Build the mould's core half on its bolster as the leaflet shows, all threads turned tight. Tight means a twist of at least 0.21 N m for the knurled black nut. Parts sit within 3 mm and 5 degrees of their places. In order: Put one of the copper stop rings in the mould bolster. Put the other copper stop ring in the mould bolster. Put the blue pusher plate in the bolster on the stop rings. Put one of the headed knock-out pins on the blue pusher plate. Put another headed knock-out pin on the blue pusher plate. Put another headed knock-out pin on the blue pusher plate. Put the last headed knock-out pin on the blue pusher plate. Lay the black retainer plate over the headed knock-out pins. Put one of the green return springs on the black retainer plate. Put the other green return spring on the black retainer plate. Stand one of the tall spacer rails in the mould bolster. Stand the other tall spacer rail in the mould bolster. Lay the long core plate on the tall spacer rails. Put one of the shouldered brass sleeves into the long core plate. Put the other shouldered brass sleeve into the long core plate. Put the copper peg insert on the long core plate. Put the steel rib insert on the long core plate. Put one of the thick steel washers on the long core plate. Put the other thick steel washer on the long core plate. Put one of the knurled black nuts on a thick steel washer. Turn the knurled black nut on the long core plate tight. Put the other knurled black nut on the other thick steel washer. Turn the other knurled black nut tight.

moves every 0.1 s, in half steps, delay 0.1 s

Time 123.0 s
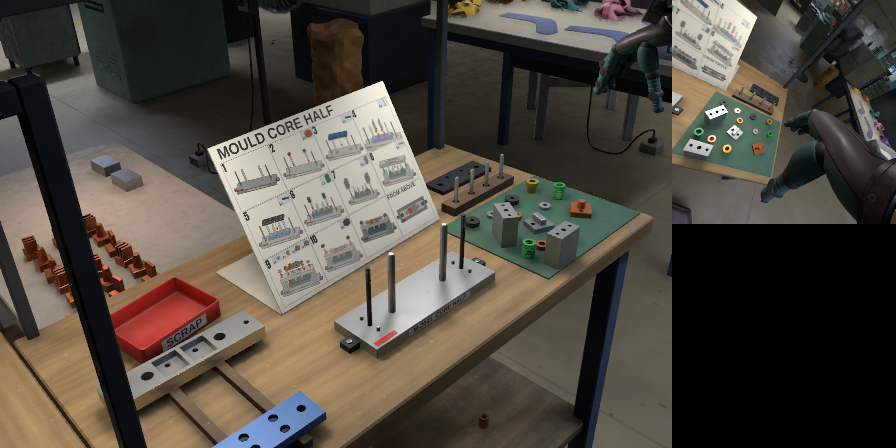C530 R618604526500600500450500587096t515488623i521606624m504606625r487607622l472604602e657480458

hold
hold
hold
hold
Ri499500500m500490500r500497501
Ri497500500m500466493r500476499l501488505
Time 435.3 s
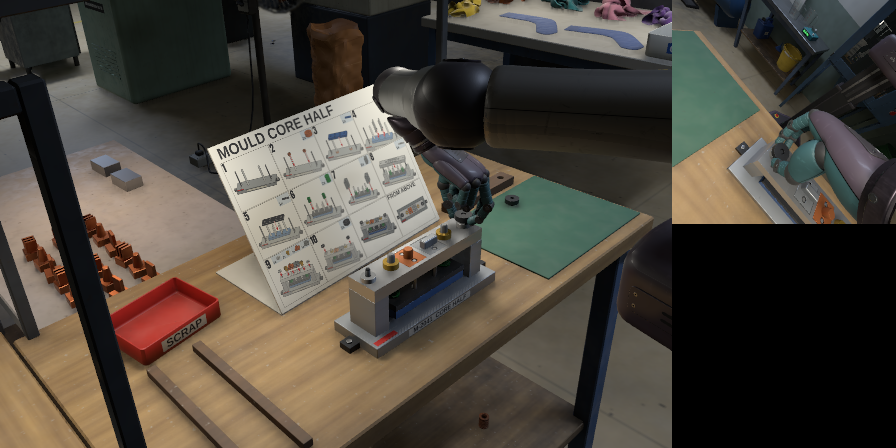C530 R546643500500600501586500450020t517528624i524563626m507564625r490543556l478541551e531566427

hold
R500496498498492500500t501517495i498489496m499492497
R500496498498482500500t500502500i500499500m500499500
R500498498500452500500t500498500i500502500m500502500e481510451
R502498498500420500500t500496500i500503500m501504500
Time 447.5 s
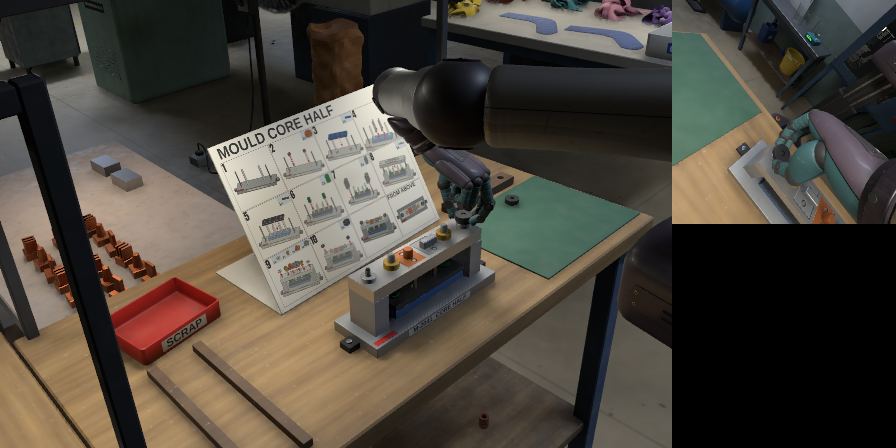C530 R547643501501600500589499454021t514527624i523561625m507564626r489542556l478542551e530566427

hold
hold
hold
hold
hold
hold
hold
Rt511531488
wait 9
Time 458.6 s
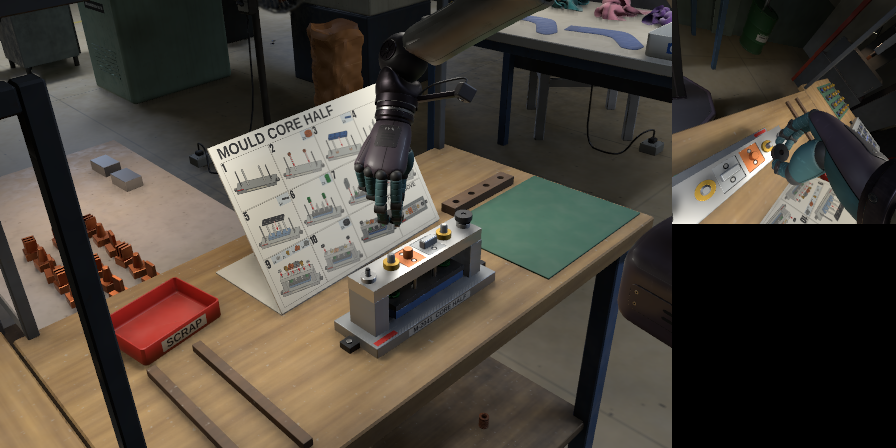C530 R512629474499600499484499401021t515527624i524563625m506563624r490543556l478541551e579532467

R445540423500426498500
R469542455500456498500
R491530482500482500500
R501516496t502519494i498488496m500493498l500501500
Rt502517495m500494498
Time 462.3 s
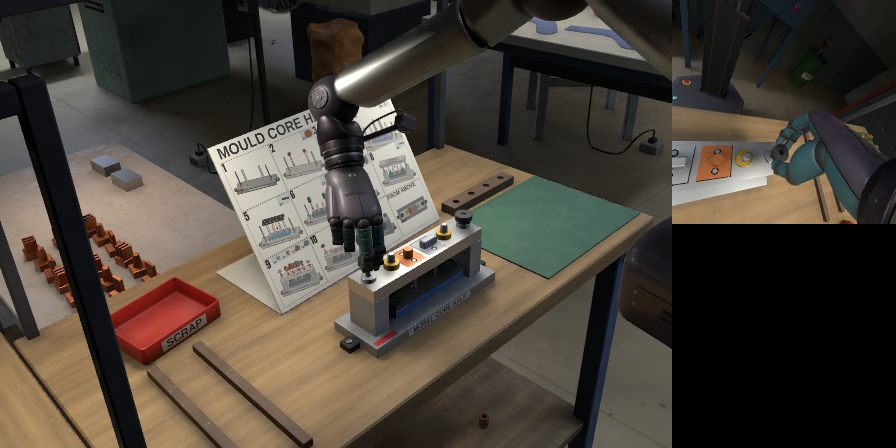C530 R504638463502600499519499402022t515527624i523563625m506563625r490543556l478542551e565541463

R502506498
R504508499
R504510499
R504508499
R502508500
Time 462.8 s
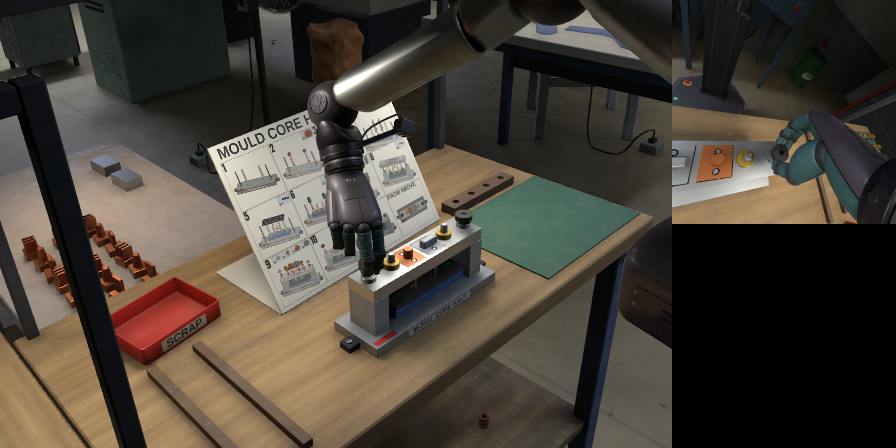C530 R504640463502600499519499402022t515527624i523563625m506563625r490543556l478542551e564543463

R502506500
hold
Rt502519494
Rt502522493i498487496m500493497
Rt502524492i498485495m500491496
R502500498500502500500t502525492
R504500499502510502500
R504500499503526505500
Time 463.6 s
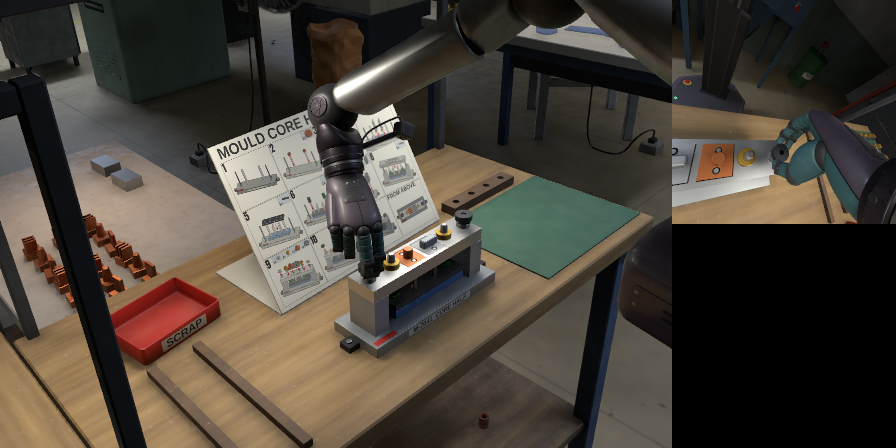C530 R504641463502600499518499402021t514527624i523563625m507563625r490543556l478542551e564543463

R504500499503560505500
R502500498501596504500
R502500498500622502500
R500500500500632502500t505525492
R500500500500634502500
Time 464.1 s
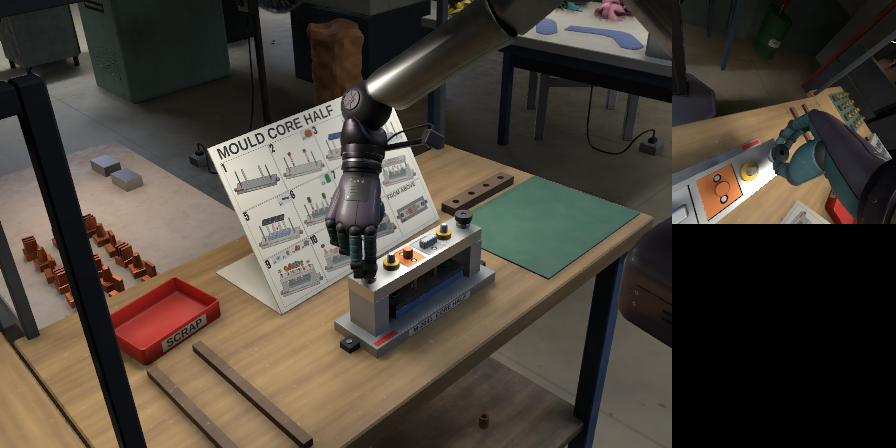C530 R504641463500600500460501409021t513527624i523563625m507563625r490543556l478542551e579533467

R500500500500634502500
R502500500500634502500
R502500500500632500500
R502500500500632500500
R502500500502632500500e465464466
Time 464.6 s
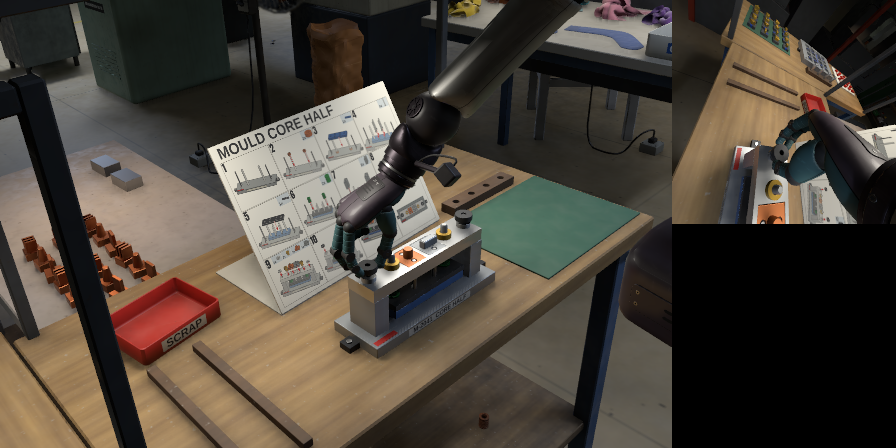C530 R504641463500600499401500486021t514527624i523563625m507563624r490543556l478542551e586520464

R502500500502634500500
R504500503502634500500
R504500503502632500500e416498455
R504500503502632498500
R504500501500632498500t505526491m499492497e417526463
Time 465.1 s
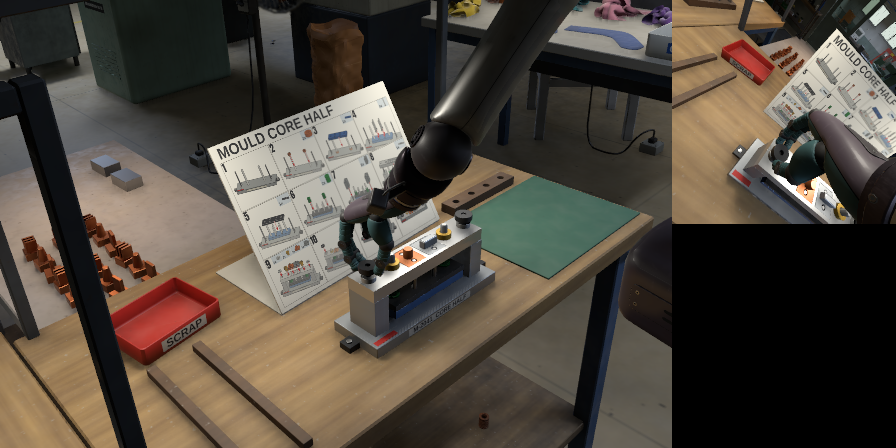C530 R504641464499600500436500577021t514527624i523562625m507563624r490543556l478542551e571517455

R504500501500634498500
R504500501500634498500
R504500501500632498500
R504500499500632498500
R504502499500632500500
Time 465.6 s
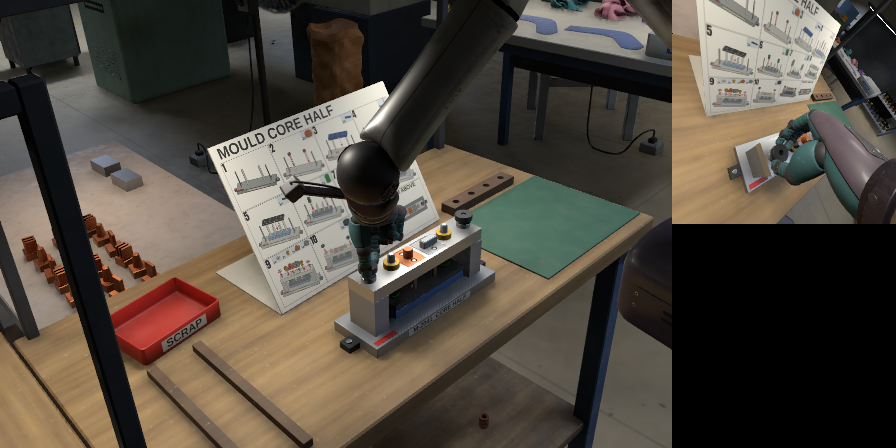C530 R504641464499600500532500595021t515527624i523562625m506562624r490543556l478542551e556526450

R504502499500634500500
R502502498500634500500
R502500498498634500500
R502500498498628500500
R502500500498592500500
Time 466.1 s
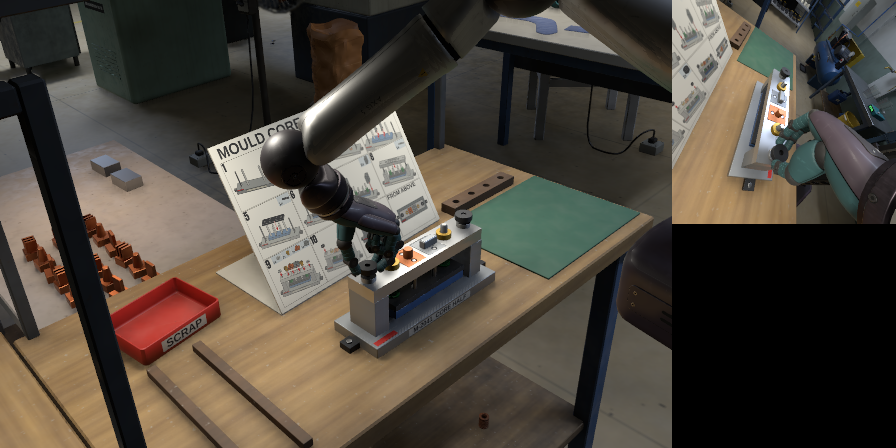C530 R504641463500600501597500523021t515527624i523562625m506562624r490543556l478542551e551541452

R502500500500548500500
hold
hold
hold
R504498499500500500500
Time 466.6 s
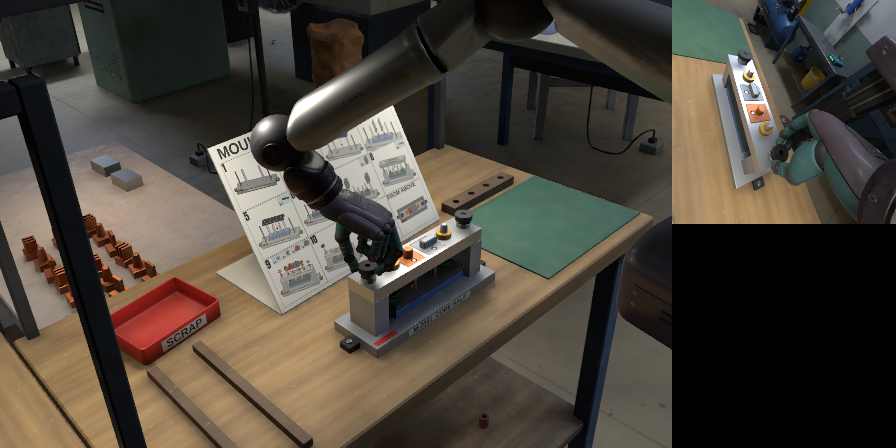C530 R504641463500600500600500492021t515526624i523562625m506562624r490543556l478542551e551544453

hold
hold
hold
R502500500500494502500t501518495i499491497m500496499
R502500500500480502500t500504499i500498499m500499499
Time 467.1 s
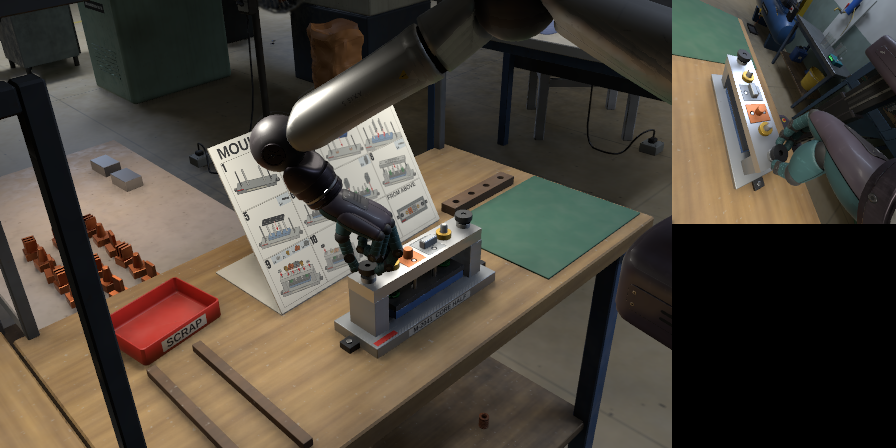C530 R504641463501600501600499492021t515526624i523562625m506562624r490543556l478542551e551544453

R500500500500444502500t500499500i500502500m500502500
R500500500500406502500t500497500i500504500m500504500
R500500500500380500500t499495499i500508500m500508500r500500501l500499501
R500500500500372500500t499496500i500508500m500508501r500498504l501498503
R500498500500370500500t499498500i500505500r500499504l501498506
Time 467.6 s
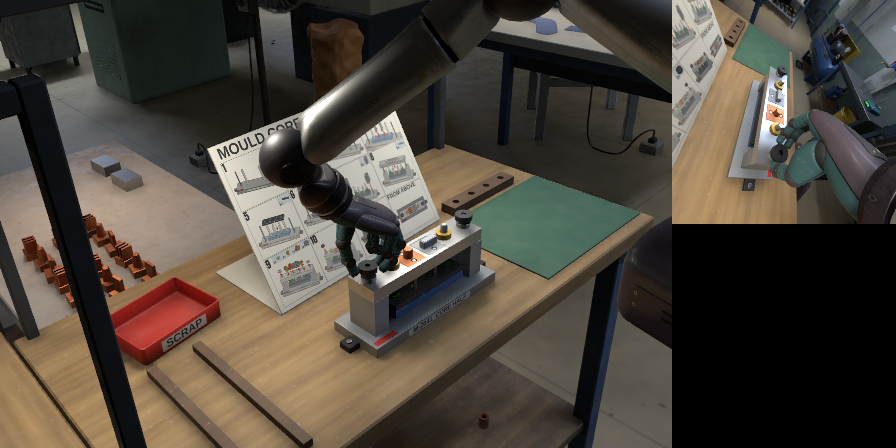C530 R505642463500600500583500555034t515521624i523570625m506569625r490542557l478541552e552535450

R500498500500370500500t500501500r500498507l500499503
R500498500500370500500t500502500
R502498498500370500500r500500503l501499503
R502498498500370500500r500500502l501498503
R502498498500372502500r500500502
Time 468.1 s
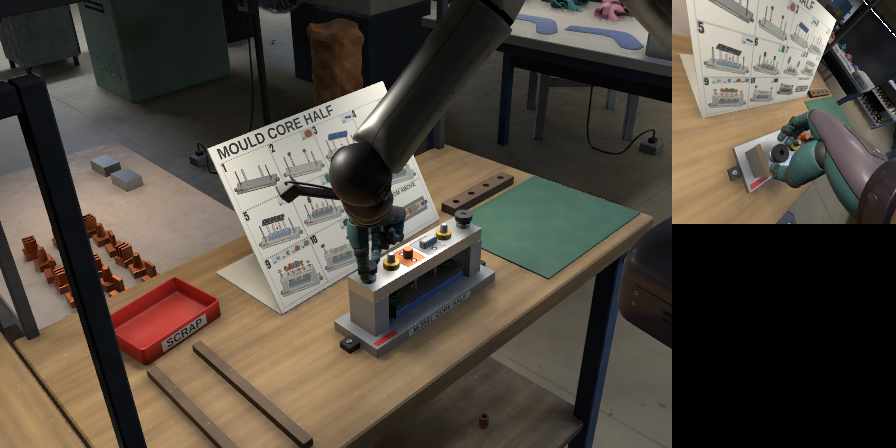C530 R504642464501600500498500600035t515522624i523572625m506572625r490541564l479539557e561521451

R502498498500372502500l500500502
R502498498500372502500e578476534
R504498499500370502500r500500501
R504498499500370502500
R504498501500372502500
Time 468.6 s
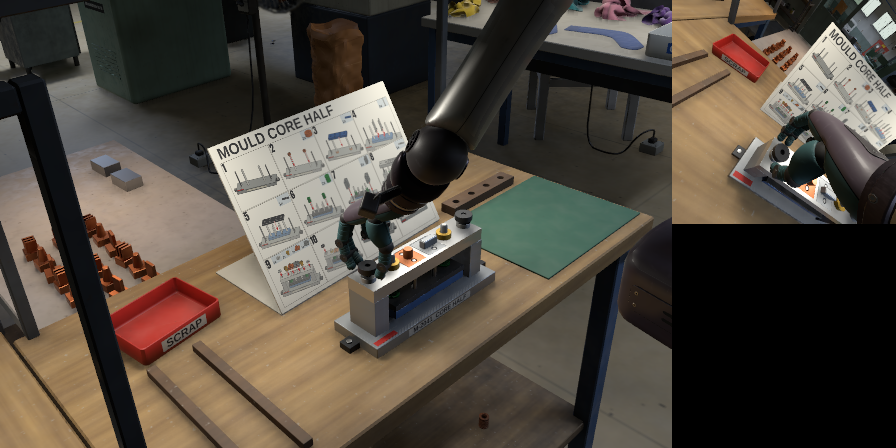C530 R504642463500600500415500553035t515522624i523572625m506572625r490540566l479539559e577516458

R502498502500372500500
R501498504500372500500e548544546
R501498504498370502500
R501498504498372502500e501562533
R501498504498372502500
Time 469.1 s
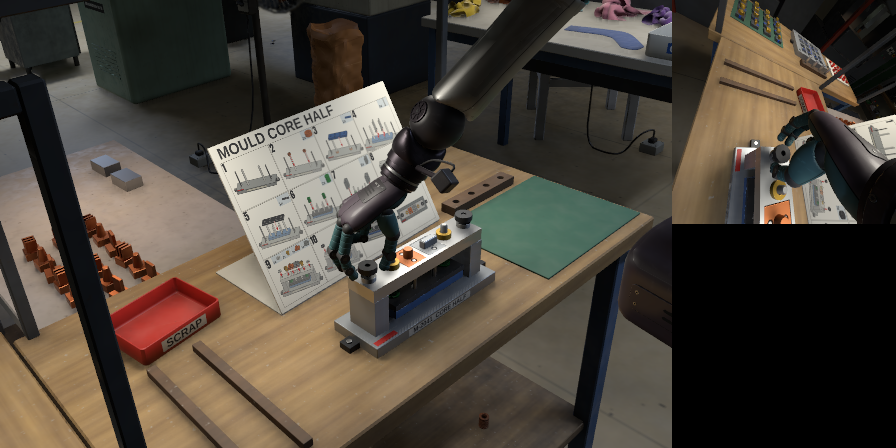C530 R504642463500600501410501457035t515522624i523572625m506572625r490540566l479539559e587525466

R499496504498372500500
R499498504498372500500
R499498504500372500500
R500498502500378500500
R500498500500416500500
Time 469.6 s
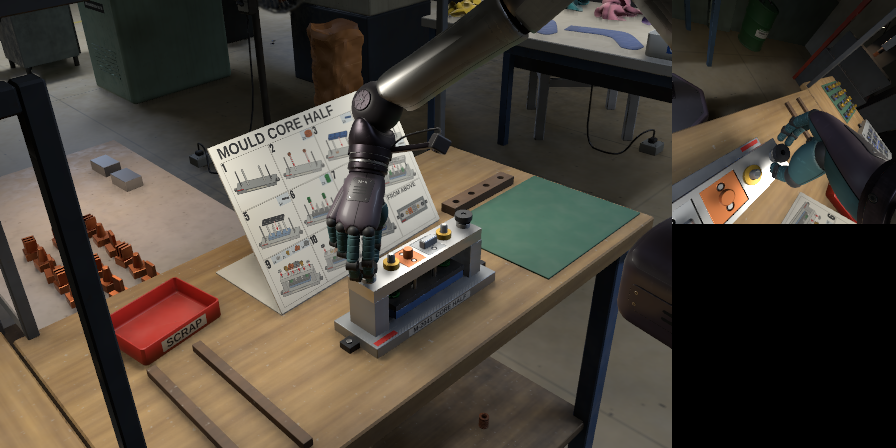C530 R505642463500600501486501401035t515522624i523572625m506572625r490540566l479539559e573539467

R500498500498458500500
hold
hold
hold
hold
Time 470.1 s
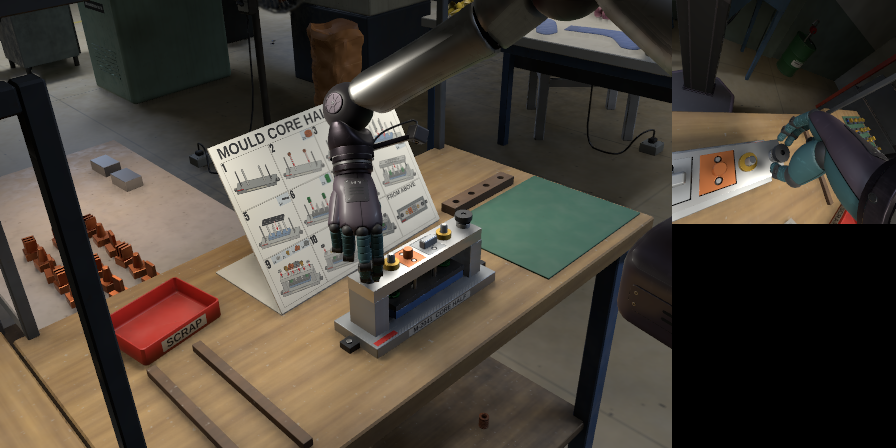C530 R504641463500600500504500400035t515522624i523572625m506572625r490540566l479539559e569542465

hold
hold
R500498500
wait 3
R502498498502502500500t500505500i500496500m500495500
hold
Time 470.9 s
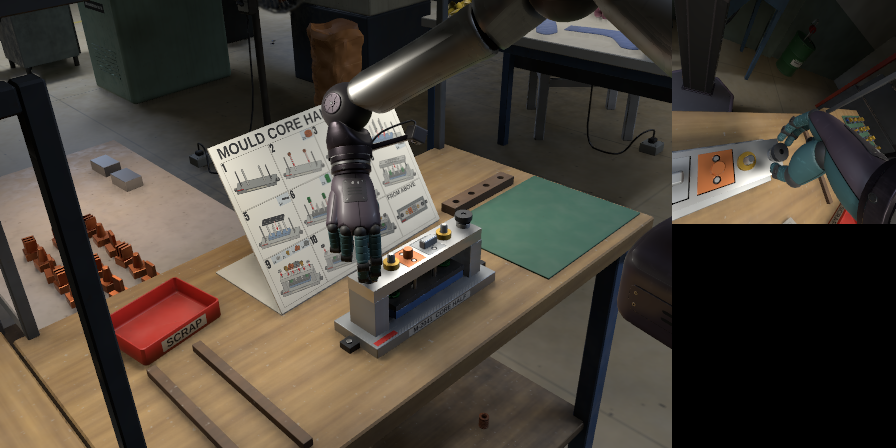C530 R504641463500600500504500400035t515522624i523572625m506572625r490540566l479539559e569542465

R504498499500504500500i500496500m500495500
R504498499500506500500t500504500i500496500m500495500
R504498499500512500500t500499500i500496500m500495500
R502498498500524500500i500496500m500495500
R502498498500558500500t500501500i501500500m500499500
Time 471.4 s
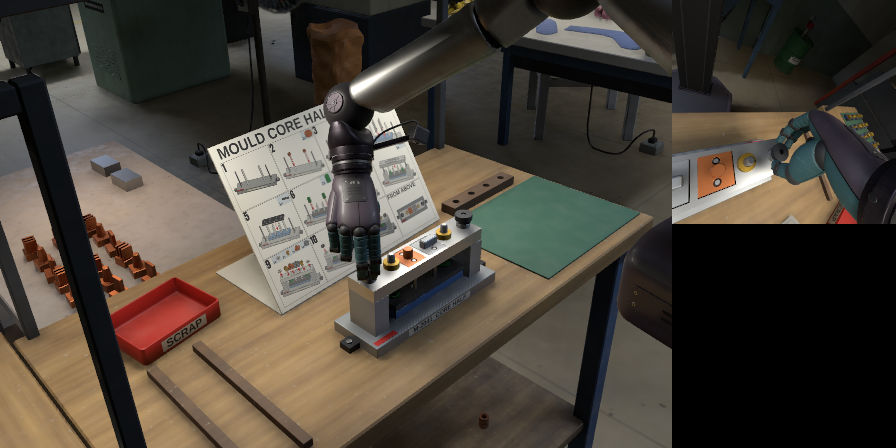C530 R504641463500600500498500400025t515525625i524565625m506564626r490540566l479539559e570541466

R502498500500592500500t501512497i500497499m500496498r500500499l500500499
R504498501500618500500t502522494i499493498m500493496r500500497l501500497
R504498499500628502500t504528491i498488496m500489495
R504498499500630502500r500500497
R505498497500630502500i498488496m499488495r500500497l501500498
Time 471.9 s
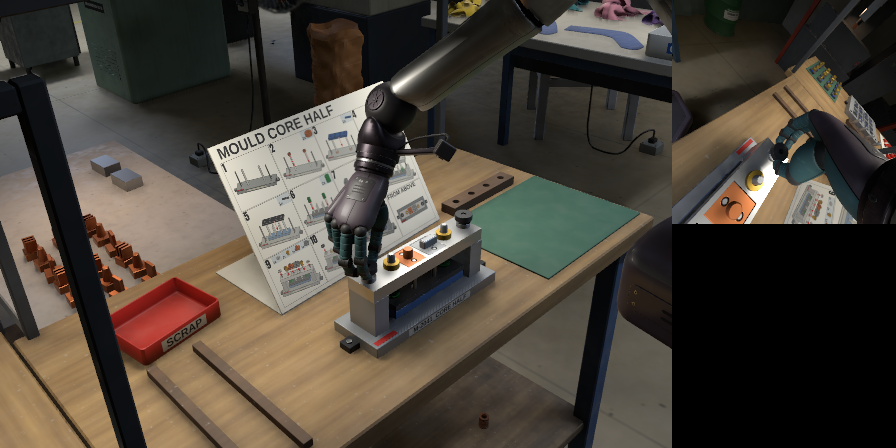C530 R504642464500600500431501428021t513528624i524564625m506563625r490540563l479539557e585530468

R503498496500630502500t506525491l501500498
R503498496500630502500r500500497l500500498
R503498496500628500500r500500497l500500498e462450460
R501498496500628500500
R501498496502630500500r499501497l500501498
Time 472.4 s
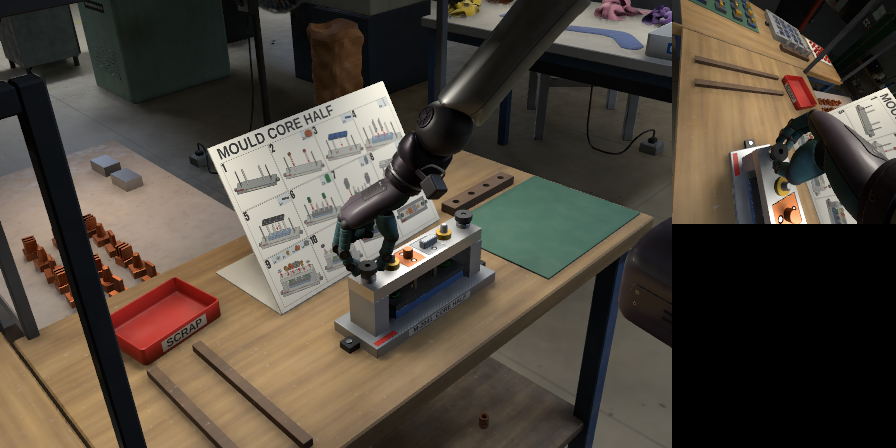C530 R504642464500600499402500518020t514528624i524564625m506562625r491540559l479539554e582518461

R501498496502630500500e412482442
R501496496502630500500
R501498496502628498500r500501499l500501499e414512452
R498498498502628498500
R498498498500630498500
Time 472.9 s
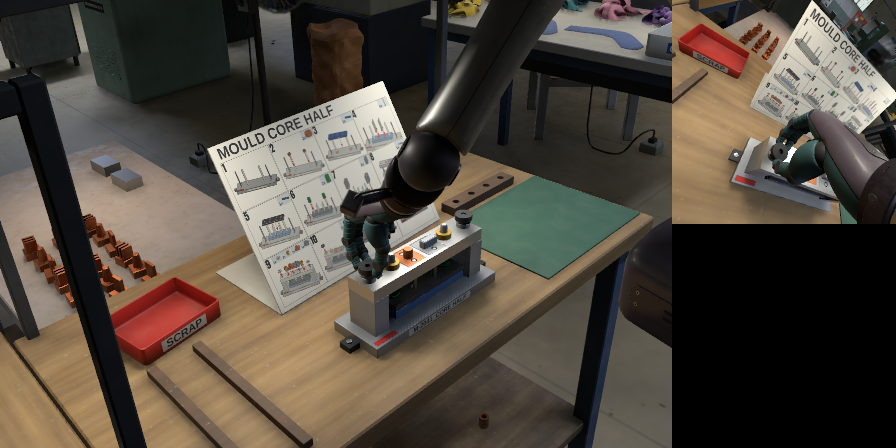C530 R504642464500600500461500592020t514528624i524564625m506562625r490541557l478541552e565518451

R498496498500630500500m500490496r500501499l500501499
R498498498500630500500
R498498498500630500500
R498498498500630500500
R498498500500628500500
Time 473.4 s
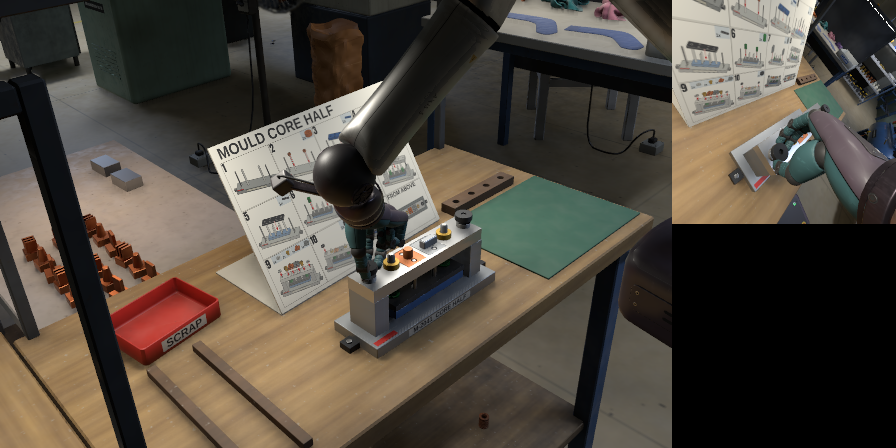C530 R504642463500600500555500583020t513528624i524564625m506562625r490542556l478542551e553529448

R500498500500628500500
R500498500500630500500t507526491r500501500
R500498500500622500500
R500496502500586500500
R502496502500544500500
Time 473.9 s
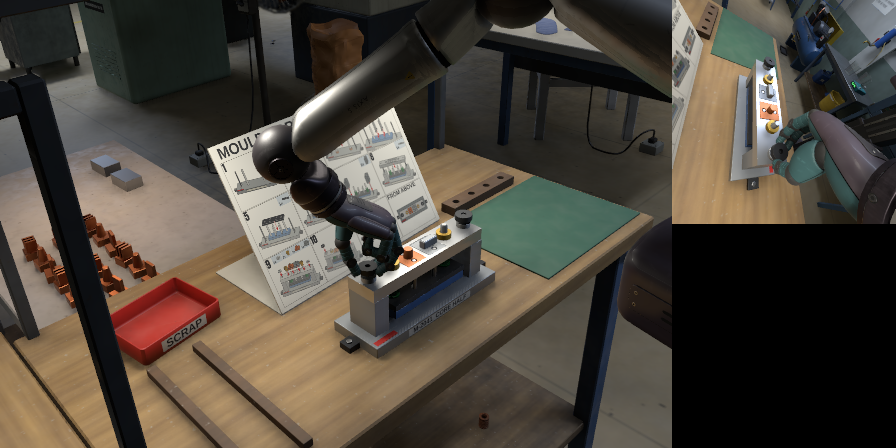C530 R504642463500600500600500504020t515528624i524564625m506562625r490543556l478542551e549543451

hold
hold
hold
R501498504500494500500t502513497i499494499m500495498
R501498504500482500500t499500500i500499500m500500501
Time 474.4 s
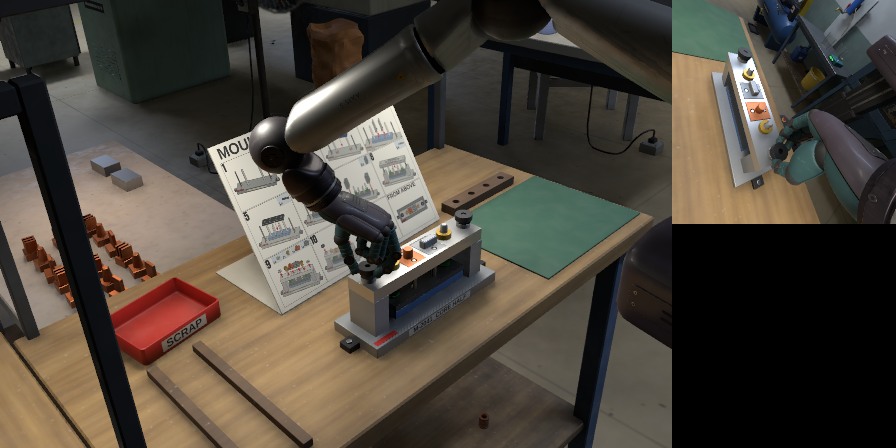C530 R504642463500600500600500492020t515528624i524564625m506562625r490543556l478542551e550543451

R501498504502446502500t500498500i500502500m500502500
R502498502502408502500t500496500i500504500m500504500
R502498500500380502500t501495500i500507500m500508499r500499502l500499501
R502498498500372500500m500509499r500500504l501497503
R502498500500370500500t500498500i500503500r500499504l501498505
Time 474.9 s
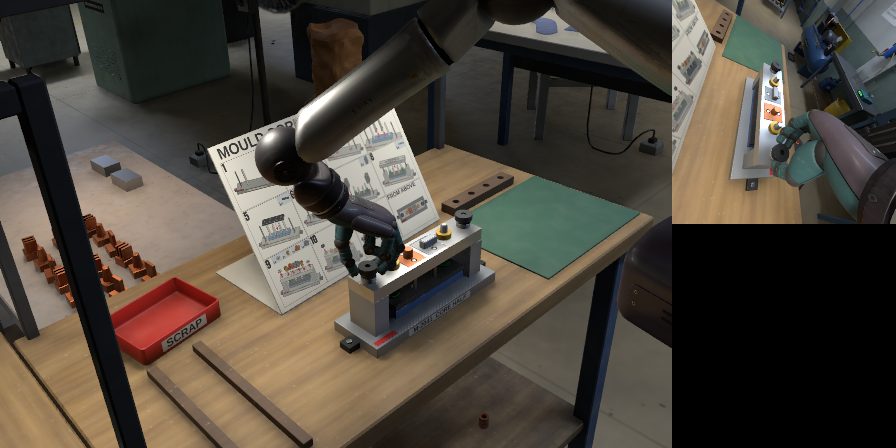C530 R504642464500600500588500547031t515523624i524570625m506568625r490543557l478541551e551534449

R502498498502370500500m501502500
R502496498502370500500r500497504l500500502
R502496498500372500500t500501500m501498501r500498504l500501503
R502498498500372500500r500499504l500500503
R502498498500372500500m500499500r500500502
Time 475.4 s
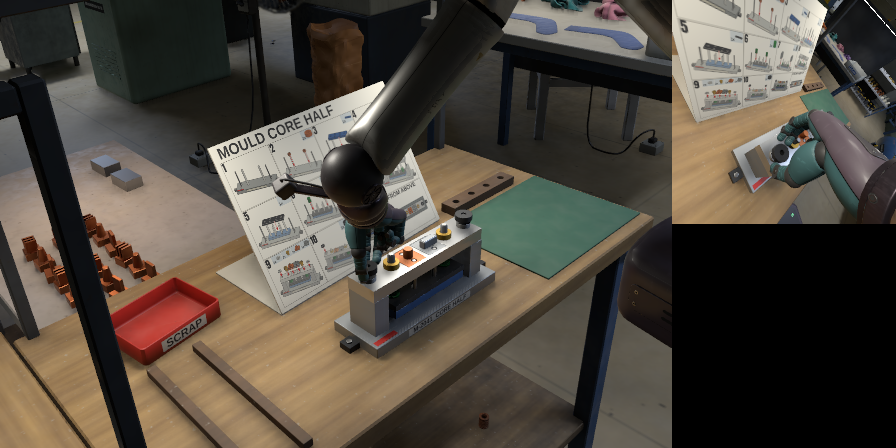C530 R504642464500600500508500600035t515522624i524572625m507572625r490540563l478540557e560520449

R502498498500370500500r500500502
R502498498500370500500l500500501e575478538
R502498498500372502500
R502498498500372502500
R502498500498372502500
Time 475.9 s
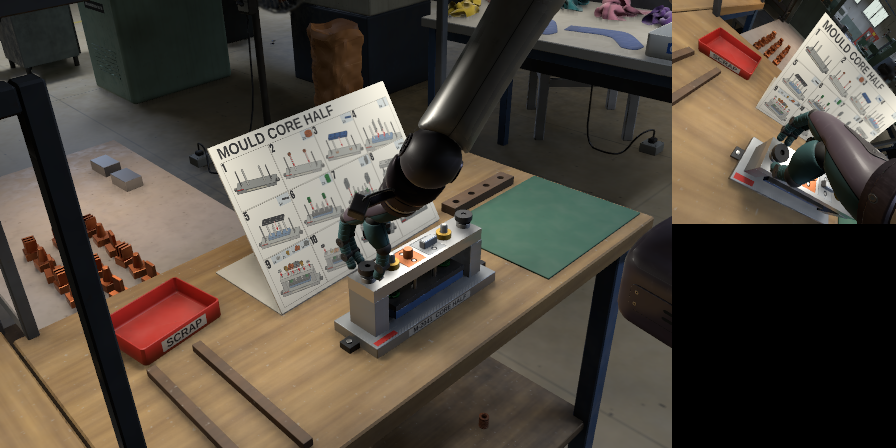C530 R504642463501600501421500561034t515522624i524572625m507571625r490540566l478539559e576515456

R504498503500370502500
R503498505498370502500
R503496507500372502500e537562546
R501498506500372502500
R499498504498372502500
